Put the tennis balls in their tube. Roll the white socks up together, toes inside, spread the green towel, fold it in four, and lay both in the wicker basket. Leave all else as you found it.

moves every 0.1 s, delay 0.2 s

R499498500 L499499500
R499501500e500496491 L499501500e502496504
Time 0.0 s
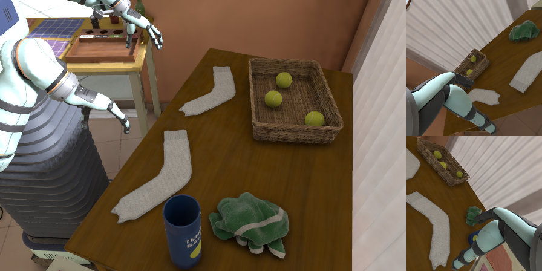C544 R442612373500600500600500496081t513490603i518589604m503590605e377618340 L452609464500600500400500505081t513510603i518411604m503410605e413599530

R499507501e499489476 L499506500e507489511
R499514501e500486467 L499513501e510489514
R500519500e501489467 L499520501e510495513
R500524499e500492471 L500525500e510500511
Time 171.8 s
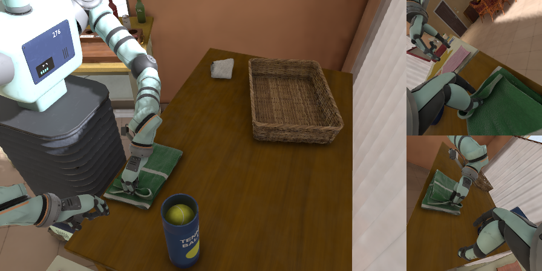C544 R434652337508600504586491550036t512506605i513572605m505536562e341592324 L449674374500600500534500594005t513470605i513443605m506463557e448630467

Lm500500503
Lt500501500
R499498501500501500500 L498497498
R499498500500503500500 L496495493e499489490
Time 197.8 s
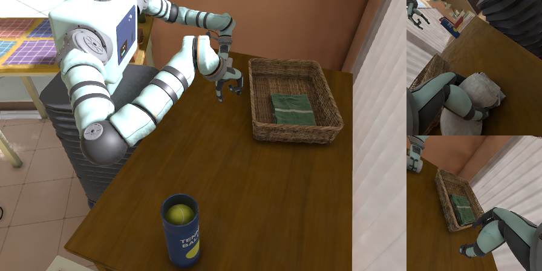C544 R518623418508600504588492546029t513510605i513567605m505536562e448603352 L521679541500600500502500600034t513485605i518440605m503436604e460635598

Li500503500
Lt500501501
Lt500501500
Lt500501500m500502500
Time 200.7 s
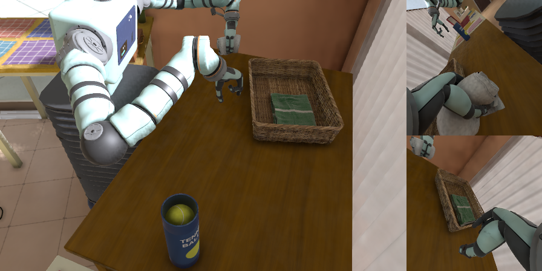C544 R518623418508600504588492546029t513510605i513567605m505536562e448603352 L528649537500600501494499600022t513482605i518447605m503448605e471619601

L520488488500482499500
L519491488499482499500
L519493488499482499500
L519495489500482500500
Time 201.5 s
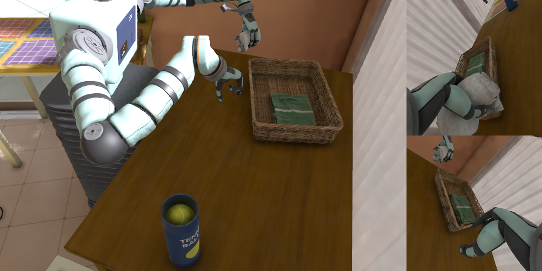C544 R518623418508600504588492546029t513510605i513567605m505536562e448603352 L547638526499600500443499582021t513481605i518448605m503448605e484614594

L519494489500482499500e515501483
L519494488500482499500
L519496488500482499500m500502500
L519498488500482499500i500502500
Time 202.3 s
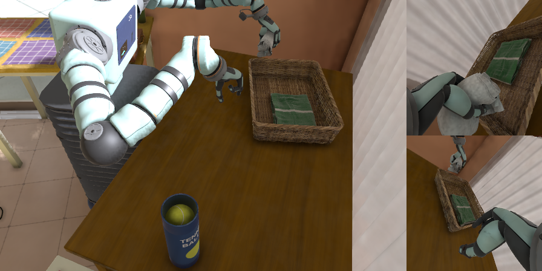C544 R518623418508600504588492546029t513510605i513567605m505536562e448603352 L565637516500600500408500540020t512481605i518449605m503449606e497613579

L510548495m500502500
L506549497t500497499m500502499
L507545498i500502499
L510538497m500502499
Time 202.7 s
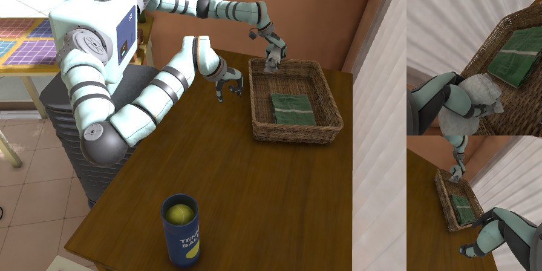C544 R518623418508600504588492546029t513510605i513567605m505536562e448603352 L572652512500600500403500526018t512480605i518450606m504449606e499620571

L513528496
L514520496t501497500
L514515496
L513512497
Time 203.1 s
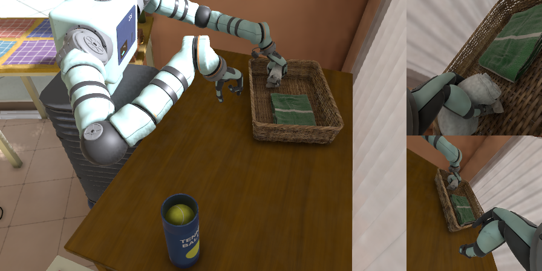C544 R518623418508600504588492546029t513510605i513567605m505536562e448603352 L577670510500600500403500526017t512479604i518450605m504450605e498627565

L507506499
hold
hold
hold
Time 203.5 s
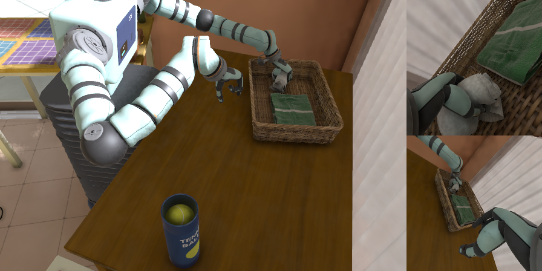C544 R518623418508600504588491546029t513510605i513567605m505536562e448603352 L583675509500600500403500526016t512479605i518450605m503450605e500628559

hold
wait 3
Lt501498500i500501500
Lt500507501i500490502m500490502
Lt500526499i500468499m500467500
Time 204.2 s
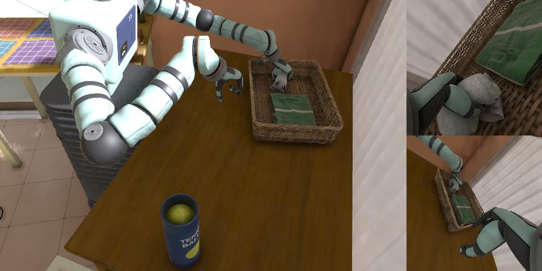C544 R518623418508600504588491546029t513510605i513567605m505536562e448603352 L583675509501600500403500526016t512479605i518450605m503450605e500628559

Lt499536495i500459495m500454494
Lt500533492i500463491
Lt500521492i500477492
Lt501510495m500491496
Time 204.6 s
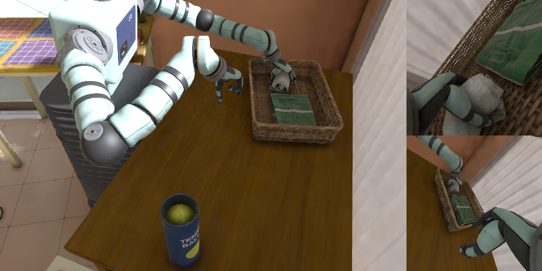C544 R518623418508600504588491546029t513510605i513567605m505536562e448603352 L583675509501600500403500526080t512507604i518416604m503414604e500628559

hold
hold
hold
hold
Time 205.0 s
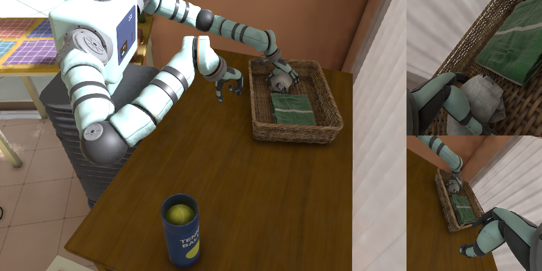C544 R518623418508600504588491546029t513510605i513567605m505536562e448603352 L583675509501600500403500526081t513521597i518400598m503400599e500628559

L499497500
L499496500
L499495501
L499494501
L499493501
L499490501
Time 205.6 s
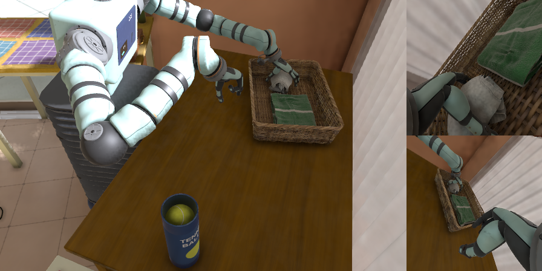C544 R518623418508600504588491546029t513510605i513567605m505536562e448603352 L583674509501600500403501526081t513522597i518400598m503400599e500627559

L499480500
L499468500
L499460501
L498456501
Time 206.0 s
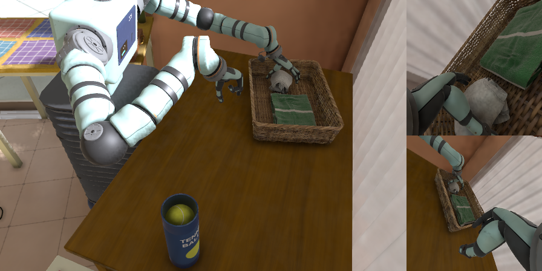C544 R518623418508600504588491546029t513510605i513567605m505536562e448603352 L583670509501600500403501526081t513522597i518400598m503400599e501626560

L495454503
L491454505
L482458511499501499500
L472463518499502498500
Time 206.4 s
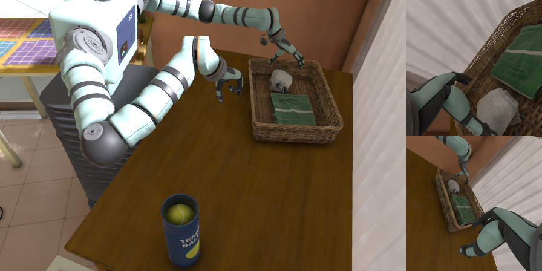C544 R518623418508600504588491546029t513510605i513567605m505536562e448603352 L582652509501600500403501526081t513522597i518400598m503400599e503619563

L462473524499502498500
L456481528499503498500
L454485529499503498500
L454487529499503498500
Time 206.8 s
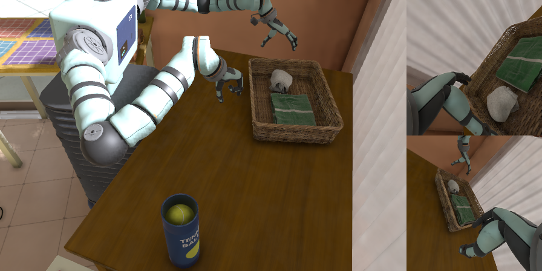C544 R518623418508600504588491546029t513510605i513567605m505536562e448603352 L571636516504600499404504528081t513522597i518400598m503400599e498614576

L454488529499503498500
L453488530499503498500
L453487530499503498500
L454487528498503498500
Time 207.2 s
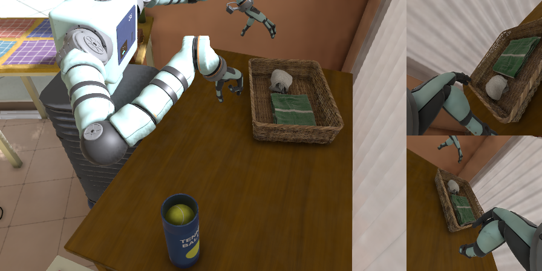C544 R518623418508600504588491546029t513510605i513567605m505536562e448603352 L552630528509600497406509532081t513522597i518400598m503400599e483609595

L461490523499503499500
L471492517500503499500
L484495509
hold
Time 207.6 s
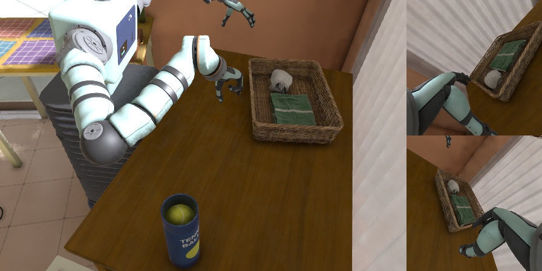C544 R518623418508600504588491546029t513510605i513567605m505536562e448603352 L533625540513599495408514536081t513522597i518400598m503400599e462596610

hold
hold
hold
hold
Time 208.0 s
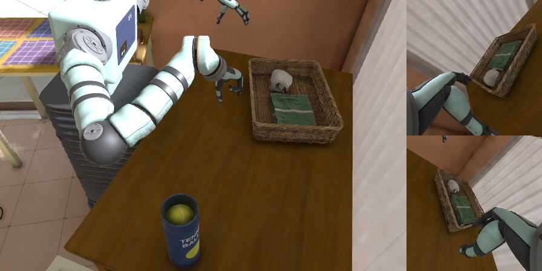C544 R519623418508600504588492546029t513510605i513567605m505536562e448603352 L530624542513599495408514537081t513522597i518400598m503400599e456592612

hold
hold
hold
hold
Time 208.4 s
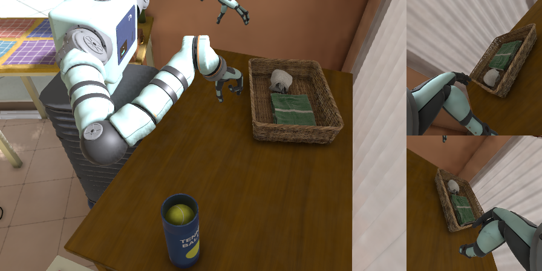C544 R518623418508600504588491546029t513510605i513567605m505536562e448603352 L529624542513599495408514537081t513522597i518400598m503400599e456592612

hold
hold
hold
hold
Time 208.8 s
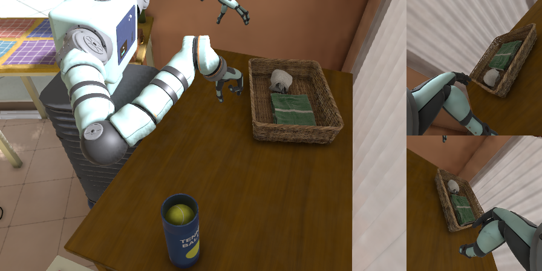C544 R518623418508600504588492546029t513510605i513567605m505536562e448603352 L530625542513599495408514537081t513522597i518400598m503400599e456592612

hold
hold
hold
hold
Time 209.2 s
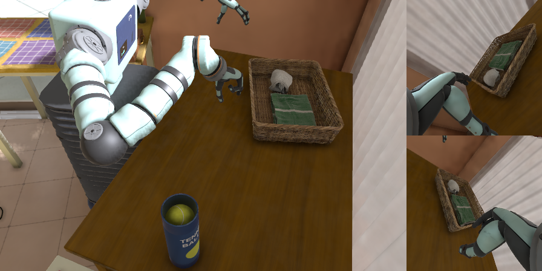C544 R518623418508600504588492546029t513510605i513567605m505536562e448603352 L529625542513599495408514537081t513522597i518400598m503400599e456592612

done
